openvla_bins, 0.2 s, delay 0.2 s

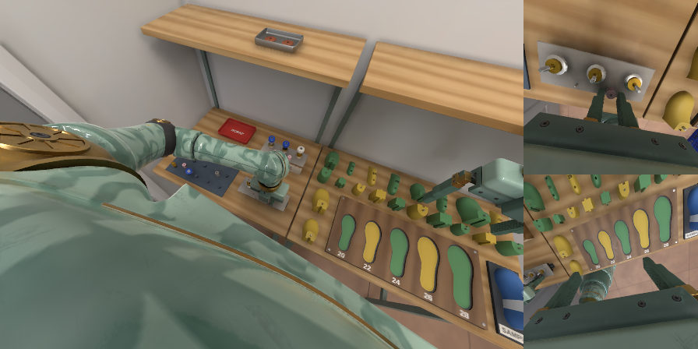R 402 75 348, 0 51 86, 84 46 -27, 110. L 24 87 617, 0 51 86, 90 38 -23, 22. Base. Head 32 59. Camera 630, 0 -51 -86

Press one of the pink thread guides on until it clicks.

128 128 128 128 128 128 255 128 127 128 128 128 128 52 128 128 128 128 128
